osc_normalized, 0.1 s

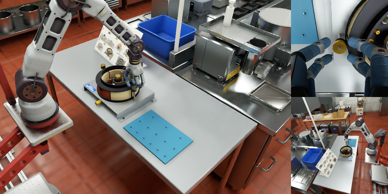R 742 -150 158, -1 0 -100, -4 100 0, 30, tips 19 -23 147, 18 23 147, -18 23 147, -18 -23 147. Base. Camera 31 -988 1012, 52 55 -65, 74 -67 3

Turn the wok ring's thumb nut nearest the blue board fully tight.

[-0.002, 0.002, -0.022, 0.005, -0.004, 0.012, 0.53, 0.000, 0.000, 0.000, 0.000, 0.000, 0.000, 0.000, 0.000, 0.000, 0.000, 0.000, 0.000, 0.000, 0.000, 0.000]
